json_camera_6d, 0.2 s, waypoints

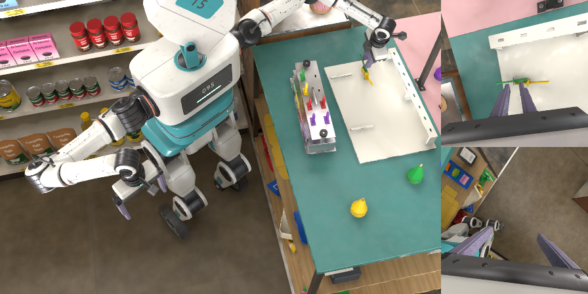R -233 169 1588, 6 50 86, -76 58 -29, 128. L 593 -346 2079, 1 31 95, 20 93 -31, 25. Base. Camera 1728, -6 -50 -86
{"right": {"position": [-0.233, 0.169, 1.588], "rotation": [0.644, 0.642, -0.417, -0.763, 0.579, -0.287], "gripper": 0.128}, "left": {"position": [0.593, -0.346, 2.079], "rotation": [0.979, -0.196, 0.054, 0.203, 0.930, -0.308], "gripper": 0.025}, "base": [0.000, 0.000, 0.000]}

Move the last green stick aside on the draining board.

{"right": {"position": [-0.233, 0.169, 1.588], "rotation": [0.644, 0.642, -0.417, -0.763, 0.579, -0.287], "gripper": 0.128}, "left": {"position": [0.593, -0.342, 2.094], "rotation": [0.979, -0.195, 0.054, 0.202, 0.930, -0.308], "gripper": 0.025}, "base": [0.000, 0.000, 0.000]}
